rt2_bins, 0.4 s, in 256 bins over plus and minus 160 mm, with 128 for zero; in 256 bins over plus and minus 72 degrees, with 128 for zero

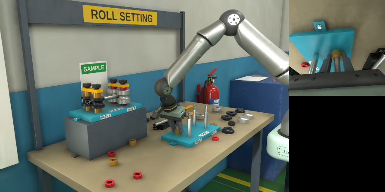R 240 -439 892, -42 0 -91, 0 -100 0, 29. Base. Camera 1135 193 1272, -72 -66 -20, -67 74 -3

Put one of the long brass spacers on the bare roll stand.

0 128 128 130 128 128 128 165 128 128 128
